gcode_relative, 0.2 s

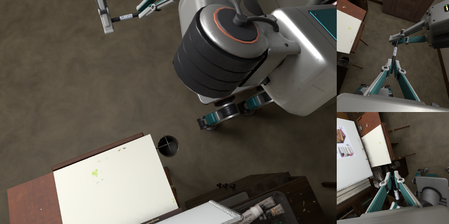R 501 -42 1091, 10 66 -74, -5 -74 -67, 11. L 394 -37 1111, 63 -15 -76, -9 -99 12, 9. Camera 490 405 1788, -8 -22 -97, -93 36 -1

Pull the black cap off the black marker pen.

T1 G91 G1 X5.2 Y0.2 Z-0.1 A0.0 B0.0 C0.0 S0.1
T2 G91 G1 X-4.8 Y0.7 Z-1.0 A0.0 B0.0 C0.0 S0.0
